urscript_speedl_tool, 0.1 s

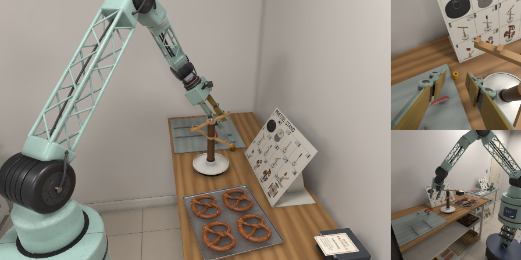R 122 670 1362, 57 82 -1, -33 22 -92, 52. Base. Camera 862, -1 47 88, 100 2 0

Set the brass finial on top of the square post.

speedl(in_tool([-0.023, -0.025, 0.151, -0.33, -0.20, 0.61]), a=5)
rq_move(180)
set_base([0.000, 0.000, 0.00])
